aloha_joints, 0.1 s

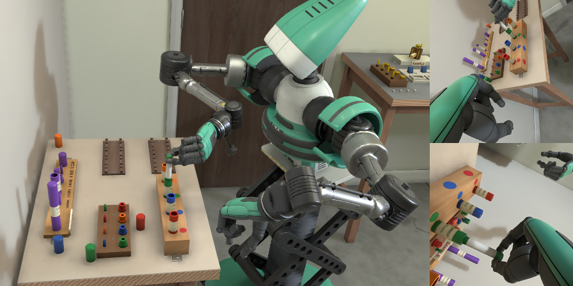R joints 102 25 -92 125 13 -79 9, 507 58 166, 92 -28 -26, 29 96 0, 2, tips 15 34 124, 16 59 126, 7 44 67, -10 41 60, -21 40 54. L joints 95 68 -57 69 112 -97 -72, 526 422 187, 18 3 -98, -23 97 -1, 14, tips 15 -26 125, 15 -67 126, 6 -43 74, -10 -40 66, -22 -39 59. Torso joints 220. Base. Camera 956 1001 843, -45 -73 -51, -88 47 9
[1.658, 1.185, -0.993, 1.212, 1.961, -1.692, -1.249, 0.15, 0.015, -0.026, 0.125, 0.015, -0.067, 0.126, 0.006, -0.043, 0.074, -0.010, -0.040, 0.066, -0.022, -0.039, 0.059, 1.773, 0.431, -1.605, 2.187, 0.234, -1.385, 0.159, 0.02, 0.015, 0.034, 0.124, 0.016, 0.059, 0.126, 0.007, 0.044, 0.067, -0.010, 0.041, 0.060, -0.021, 0.040, 0.054, 0.220, 0.000, 0.000, 0.000]

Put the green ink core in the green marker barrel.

[1.658, 1.184, -0.993, 1.212, 1.961, -1.692, -1.250, 0.15, 0.014, -0.026, 0.124, 0.015, -0.067, 0.126, 0.006, -0.044, 0.075, -0.010, -0.040, 0.066, -0.021, -0.039, 0.059, 1.737, 0.432, -1.643, 2.189, 0.160, -1.384, 0.184, 0.00, 0.016, 0.039, 0.123, 0.016, 0.054, 0.124, 0.007, 0.044, 0.067, -0.010, 0.041, 0.060, -0.021, 0.040, 0.055, 0.220, 0.000, 0.000, 0.000]
